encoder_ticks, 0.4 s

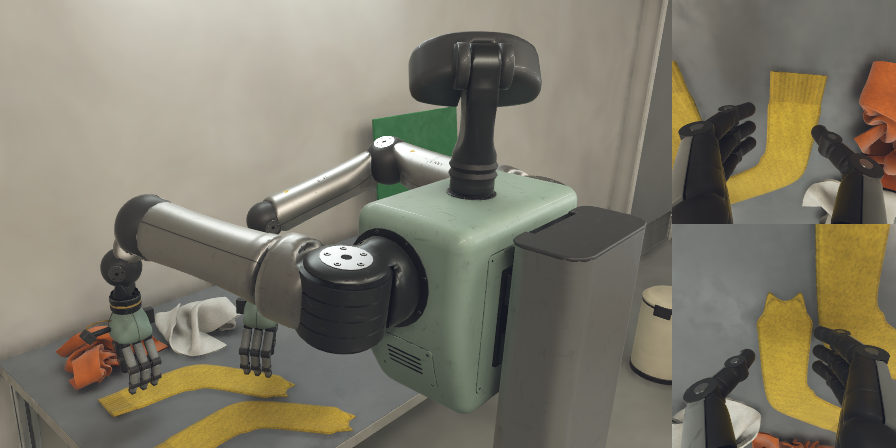R joints 96 10 -114 84 -66 9 43, 539 -18 67, -2 3 -100, -53 85 4, 67, tips 0 -43 145, 23 42 147, 0 41 147, -23 41 147. L joints 96 13 -128 51 -64 27 -52, 676 209 68, -3 0 -100, 100 -8 -3, 65, tips 0 42 145, 23 -41 147, 0 -41 146, -23 -41 146. Torso joints 744. Base. Camera -421 766 814, 65 -68 -34, -72 -70 2
3136,2156,755,3008,1294,2148,2540,67,0,-43,145,23,42,147,0,41,147,-23,41,147,3135,2198,595,2633,1316,2358,1456,65,0,42,145,23,-41,147,0,-41,146,-23,-41,146,744,0,0,2048

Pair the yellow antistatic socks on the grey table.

3120,2147,760,2989,1291,2140,2589,62,0,-40,145,23,39,147,0,39,147,-23,39,147,3104,2168,601,2549,1296,2371,1402,61,0,40,145,23,-39,147,0,-39,146,-23,-39,146,745,0,0,2048
